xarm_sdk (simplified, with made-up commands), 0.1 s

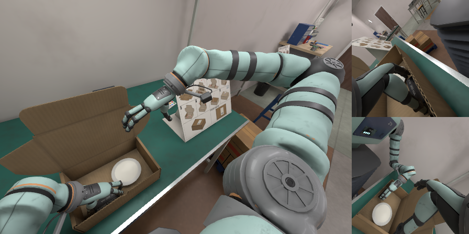R 361 -224 1030, 4 18 -98, 18 96 19, 81, tips 13 -26 93, 18 104 94, 3 105 95. L 349 -48 812, 0 0 -100, 9 100 0, 79, tips 12 6 105, 18 -86 105, 3 -86 105. Base. Head -46 35. Camera 155 -64 1313, 44 -58 -68, -70 -70 14
right.set_servo_cartesian([361.0, -224.2, 1030.2, 169.1, 0.4, 169.1])
right.set_gripper_position(850)
right.move_thumb(13.0, -26.1, 93.4)
right.move_index(17.9, 104.0, 94.2)
right.move_middle(3.0, 104.9, 94.9)
left.set_servo_cartesian([348.8, -48.1, 811.9, -180.0, -0.2, 174.8])
left.set_gripper_position(835)
left.move_thumb(11.9, 5.8, 104.6)
left.move_index(17.7, -85.9, 105.3)
left.move_middle(3.2, -86.1, 105.4)
base.move(0.0, 0.0, 0.0)
head.move(-45.7, 35.5)

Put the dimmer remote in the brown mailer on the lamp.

right.set_servo_cartesian([327.5, -236.6, 1046.7, 166.3, 0.0, 173.6])
right.set_gripper_position(847)
right.move_thumb(13.1, -26.1, 93.3)
right.move_index(18.0, 104.7, 94.2)
right.move_middle(3.0, 105.0, 94.8)
left.set_servo_cartesian([349.0, -48.3, 856.1, -180.1, -0.1, 174.8])
left.set_gripper_position(850)
left.move_thumb(12.0, 8.9, 103.3)
left.move_index(17.7, -87.6, 104.9)
left.move_middle(3.3, -88.6, 105.0)
head.move(-45.6, 35.5)
